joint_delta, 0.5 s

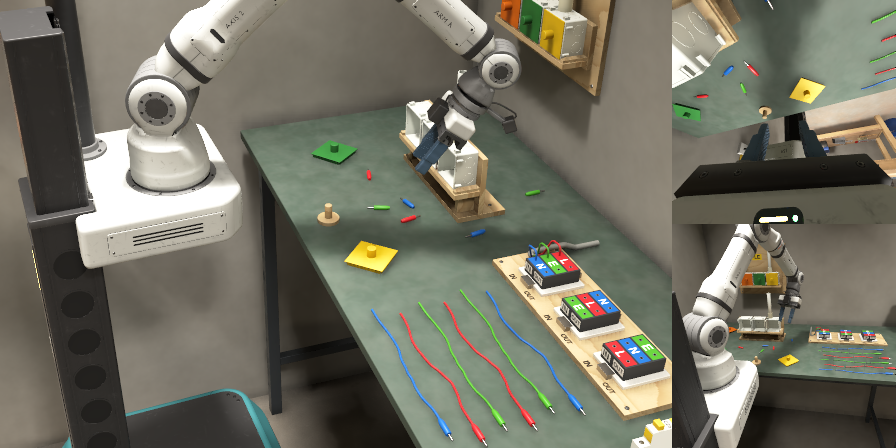R joints 24 39 93 0 81 -4, 481 -188 179, -49 22 -84, -36 -93 -3, 42. Torso joints 577. Base. Camera -233 -1553 1015, 31 78 -54, 93 -37 0

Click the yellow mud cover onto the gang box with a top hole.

R584603544491454523500 B500500500
